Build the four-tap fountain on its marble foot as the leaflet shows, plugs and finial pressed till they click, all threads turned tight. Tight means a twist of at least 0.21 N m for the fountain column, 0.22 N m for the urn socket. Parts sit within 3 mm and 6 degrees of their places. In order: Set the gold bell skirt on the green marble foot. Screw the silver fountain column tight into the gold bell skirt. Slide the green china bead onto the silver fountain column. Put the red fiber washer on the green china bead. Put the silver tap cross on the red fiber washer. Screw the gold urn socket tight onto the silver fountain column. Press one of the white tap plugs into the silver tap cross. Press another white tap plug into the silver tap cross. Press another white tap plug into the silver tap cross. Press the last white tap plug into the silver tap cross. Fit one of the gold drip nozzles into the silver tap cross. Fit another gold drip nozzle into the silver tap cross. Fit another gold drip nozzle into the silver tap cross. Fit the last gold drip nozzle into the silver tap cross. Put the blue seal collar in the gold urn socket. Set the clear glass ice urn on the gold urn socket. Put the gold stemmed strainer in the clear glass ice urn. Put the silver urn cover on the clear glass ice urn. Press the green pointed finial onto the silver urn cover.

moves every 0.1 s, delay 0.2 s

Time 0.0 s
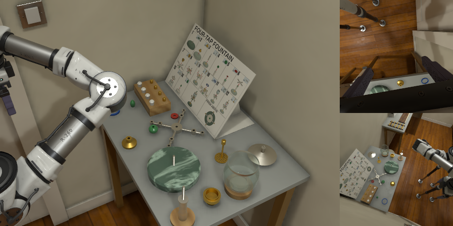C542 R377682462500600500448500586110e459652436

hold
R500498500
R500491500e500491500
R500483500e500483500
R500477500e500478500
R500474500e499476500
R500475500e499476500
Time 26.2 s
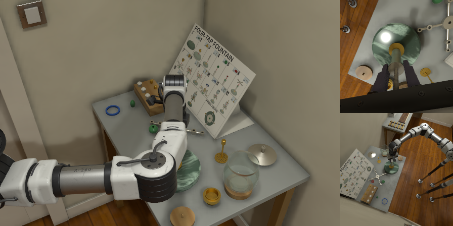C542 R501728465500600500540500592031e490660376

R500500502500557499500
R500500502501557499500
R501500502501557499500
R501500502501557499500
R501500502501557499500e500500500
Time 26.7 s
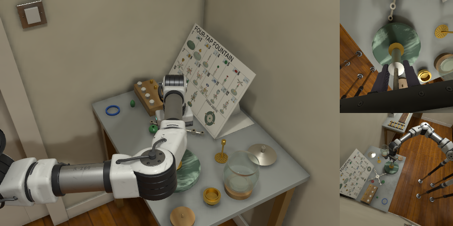C542 R500728464499600500600501509031e490658376

R502500502501557499500
R502500502500558498500
R502500502500558498500
R502500502500557498500
R503500502500557499500
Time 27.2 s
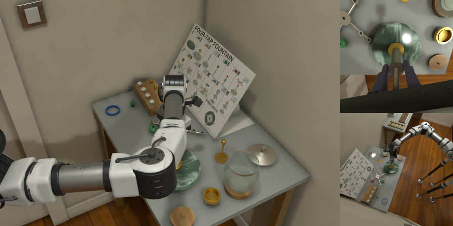C542 R500728464499600500556501417031e489657376

R503500501500557499500
R503500501500557499500
R503500501499557499500
R503500500499557499500
R502500500500557499500e500498502
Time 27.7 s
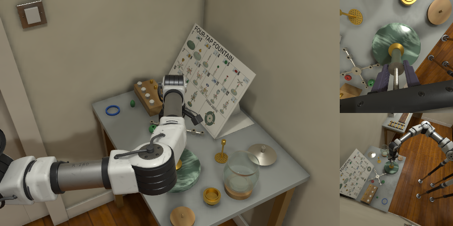C542 R500728465499600500455500411031e489654376

R502500500500554499500
R502500500500534500500
R502500500500512500500
hold
hold
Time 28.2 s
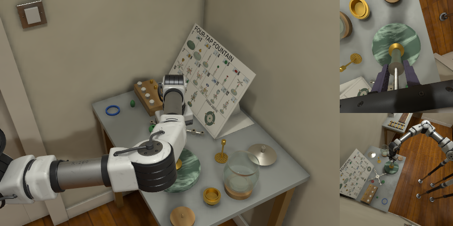C542 R500728465500600500404500473031e489653377

R500500500500500500500
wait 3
R500500500500499500510
hold
R500500500500500500500
hold
hold
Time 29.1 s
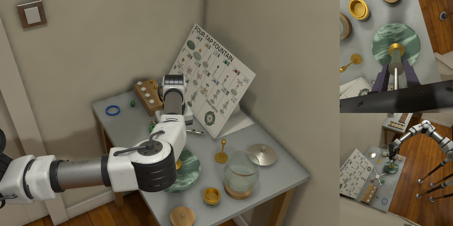C542 R500728465500600500404500473031e489653377

hold
R501500500500491500500
R501500499500469500500
R501500499499451500500
R501500500499445500500
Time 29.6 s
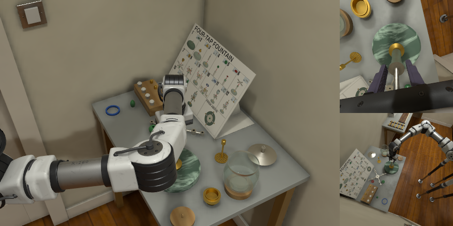C542 R501728465500600500407500463041e489653377

R500500500500444500500
R500500500500443500500
R500500500500443500500
R500500500500443500500
R500500500500443500500
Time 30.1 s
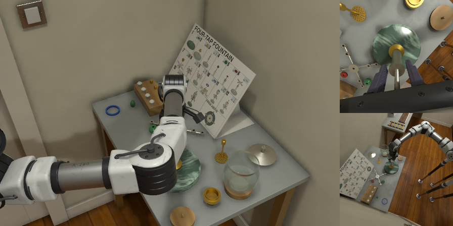C542 R501728465500600500485500401041e489655377

R500500500500443500500
R500500500500443500500
R500500500499443500500e500506499
R500500500499443500500
R500500500500443501500
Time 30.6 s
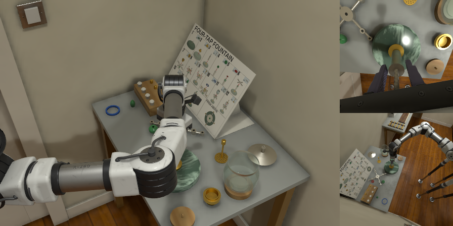C542 R501728465500600500579500439041e489656376

R500499500500444501500
R500500500500444500500
R500501500500443500500
R500501500500443500500
R500500500500443500500
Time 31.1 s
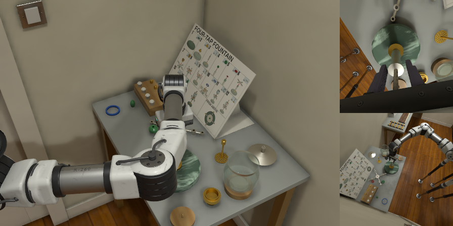C542 R501728465500600500592500539041e490659376

R500499500499443500500
R500500500499443500500
R500500500500443501500
R500500500500443501500
R500500500500444500500
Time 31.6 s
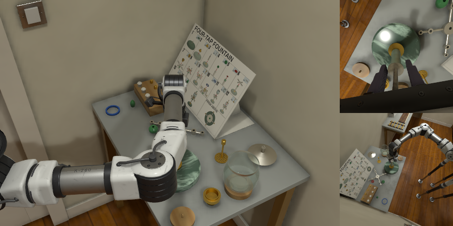C542 R501728465500600500511500599041e490660376

R500500500500452500491
R500500500500474500500
R500500500500492500500
hold
hold
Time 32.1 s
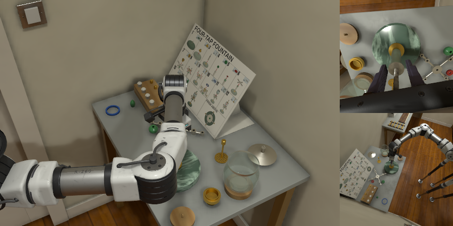C542 R501728465500600500439500579041e490661376

R500500500500500500491
hold
hold
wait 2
R500500500500524500500
R500501500500548500500
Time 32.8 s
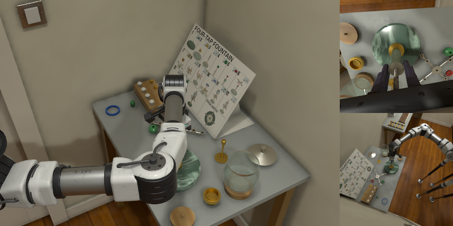C542 R501728465500600500439500579031e490661376

R500501500500556500500
R500501500500556500500
R500501501500557500500
R500501501500557500500
R500501501500557500500
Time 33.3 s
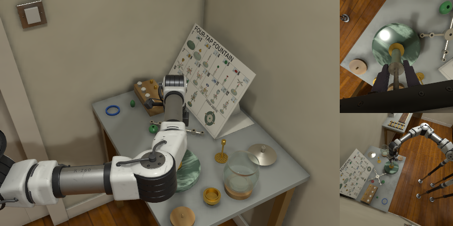C542 R501728465500600500521500598031e490659376

R500501501500557499500
R500501501500557499500
R501501502500557499500
R501501502501557499500
R501501502501557499500
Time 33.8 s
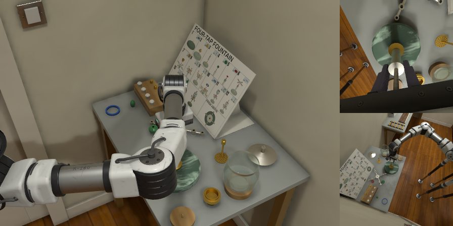C542 R501728464500600500596500529031e489657376

R501500502501557499500
R502500502501557499500
R502500502500557499500
R502500502500557499500e500498502
R502500502500557498500
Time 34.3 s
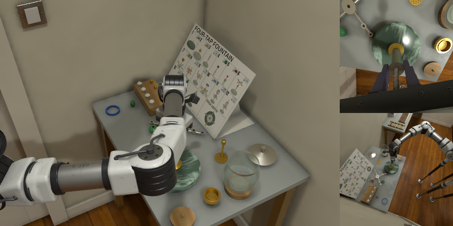C542 R500728464499600500572501431031e489655376

R502500501500557498500
R503500501500557499500
R503500501500557499500
R502500501500557499500
R502500501500557499500
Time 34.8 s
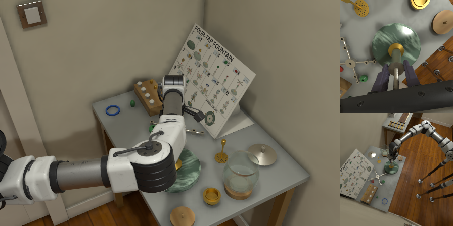C542 R500728465499600500474500403031e489653377

R502500500500557499500
R502500500500553499500
R502500500500534499500
hold
R502500500500502499500
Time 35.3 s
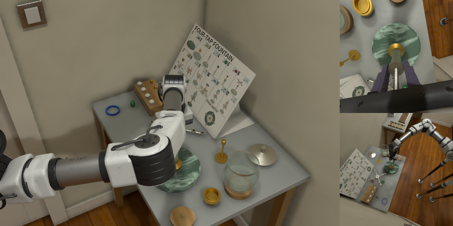C542 R500729465499600500405500469031e488649378

hold
R502500500500500499510
hold
hold
hold
hold
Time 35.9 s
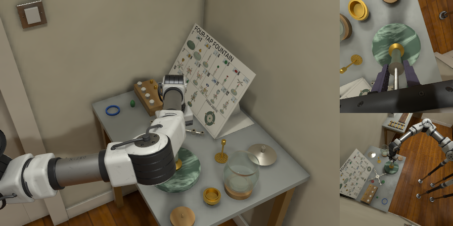C542 R500729465499600500403500474031e488648378

hold
R500500500500496500500
R500500500500476500500
R500500500499455500500
R500500500499445500500
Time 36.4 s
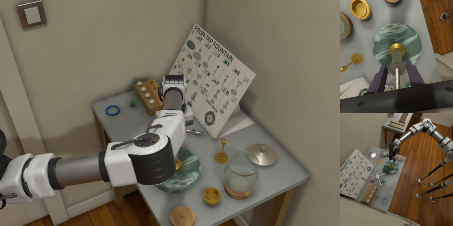C542 R501729465500600500405500468041e488648378

R500500500500443500500
R500500499500443500500
R499500500500443501500
R500500500499443500500
R500501500500444500500
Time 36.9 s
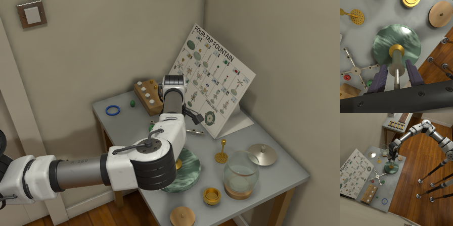C542 R501728465500600500478500402041e489651377

R500501500500444500500e501509498
R500500500500443500500
R500500500500443500500
R500500500500443500500
R500500500499443500500
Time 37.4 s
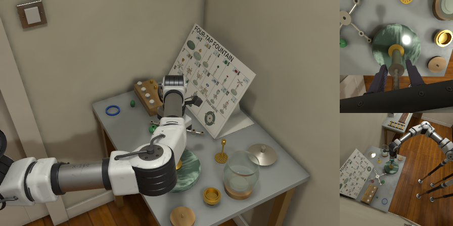C542 R501729465500600500574500433041e489655376

R500500500499443500500
R500500500500444500500
R500500500500444501500
R500500500500443501500
R500500500500443500500
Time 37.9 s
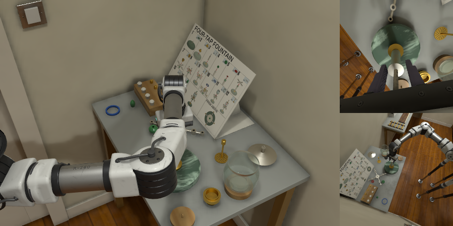C542 R501729465500600500595500532041e489657376

R500500500500443500500
R500500500499443500500
R500500500499443500500
R500500500500443500500
R500500500500444500500e500506498
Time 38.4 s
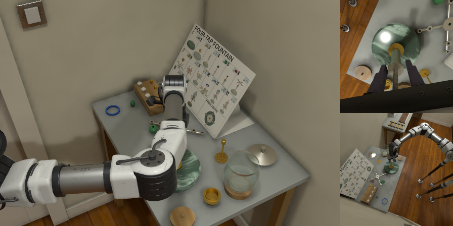C542 R501729465500600500518500598041e490659376

R500500500500448500491
R500500500500467501500
R500500500500487500500
hold
R500500500499500500491
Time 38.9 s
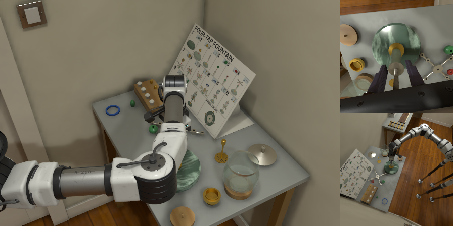C542 R501728465500600500440499580041e490661375

R500500500500501500491
R500500500500501500500
R500500500500500500491
hold
hold
R500500500500524500500
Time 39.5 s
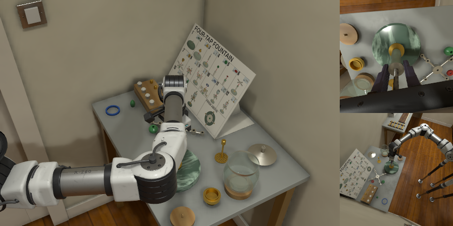C542 R501729465500600500440500580031e490661376

R500500500500547500500
R500500500500556500500
R500500500500557500500
R500500501500557500500
R500500501500556499500
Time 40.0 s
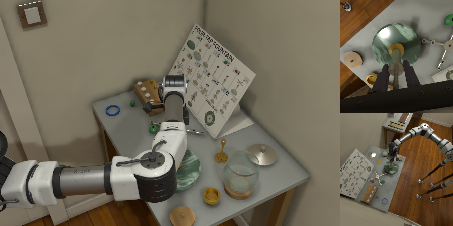C542 R501729465500600500501500600031e490660376

R500500501500556499500
R500500501501557499500
R500500501501557499500
R501500502501557499500
R501500502501557499500
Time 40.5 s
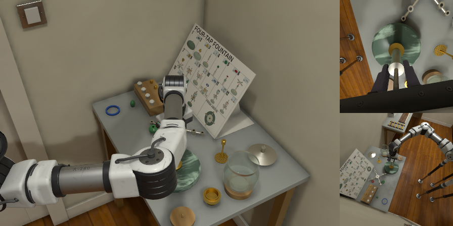C542 R501729464499600500588501548031e489657376

R501500502501557499500
R501500502500557499500
R502500502500557498500
R502500502500557498500
R502500502500557498500
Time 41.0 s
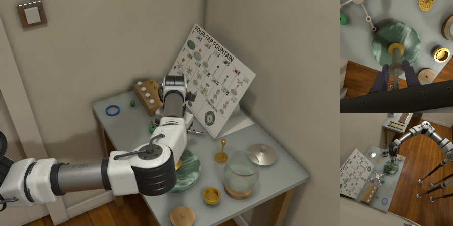C542 R500729464499600500585501447031e489655376

R502500502500557498500
R502500501500556499500
R502500501500556499500
R502500501499557499500
R502500501499557499500
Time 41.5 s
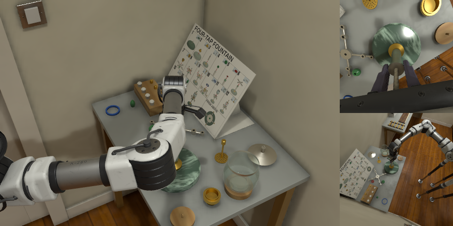C542 R500729465499600501495500400031e489651377

R502500501500557499500e499494503
R502500500500557500500
R502500500500553500500
R502500500500533500500
R502499500500512500500
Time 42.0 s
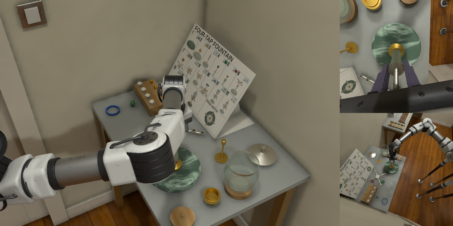C542 R500729465500600500411500455031e488647378

hold
hold
R500500500
hold
hold
hold
R500500500500500500510
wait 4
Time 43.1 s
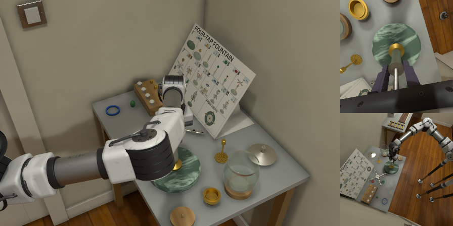C542 R500729465500600500404500473031e487646379

hold
R500500500500498500500
R501500500500481500500
R502500500500459500500
R501500500500447500500
R500500500500443500500
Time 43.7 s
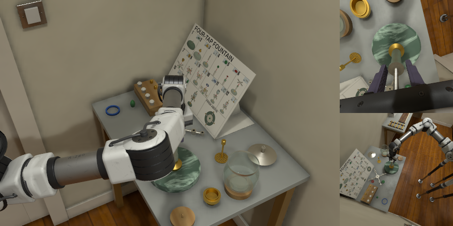C542 R500729465500600500407500463041e488646379

R500500500499443500500
R500500500499443500500
R500500500500443500500
R500500499500443500500
R500500500500443500500
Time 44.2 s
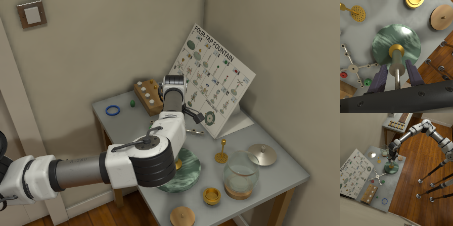C542 R501729465500600500485499401041e488650378

R500500501500443500500
R500500500500443500500
R500500500500443500500
R500500500500444500500
R500500500499444500500
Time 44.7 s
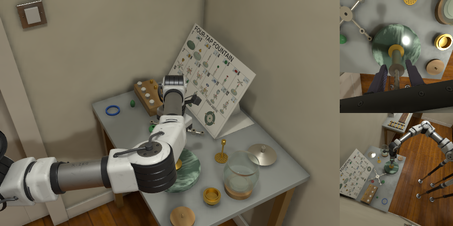C542 R501729465500600500579500439041e489654377

R500500500499443500500
R500500500500443501500
R500500499500443501500
R500500500500443500500
R500500500500443500500
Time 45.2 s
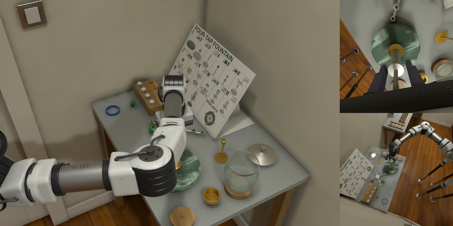C542 R501729465500600500592500539041e489656376

R500500500500443500500e501509500
R500500500500443500500
R500501500499444500500
R500500500499444500500
R500500500500445500491
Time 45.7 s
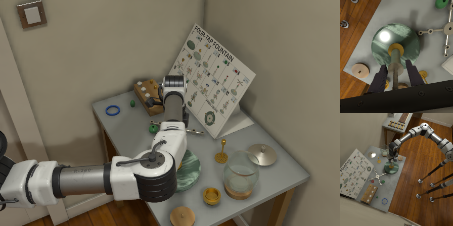C542 R501729465500600501511499599041e490660376

R500500500500462500500
R500500500500484500500
R500500500500497500491
R500500500
R500500500500500500491
